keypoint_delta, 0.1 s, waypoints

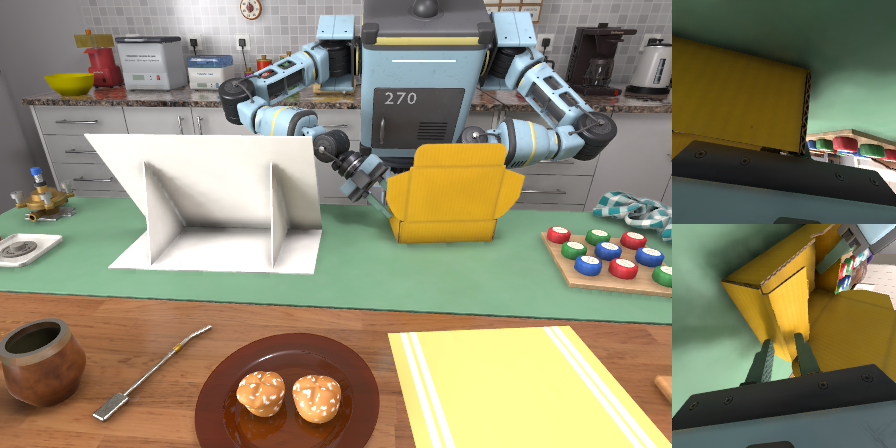R 133 377 850, 70 59 -41, 66 -75 3, 30. L 349 418 861, 3 70 -71, 100 0 4, 9. Base. Camera 442, 0 44 90, 100 0 0

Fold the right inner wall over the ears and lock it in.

R524488501464518494470538495 L502508499494499500503499500 B500500500
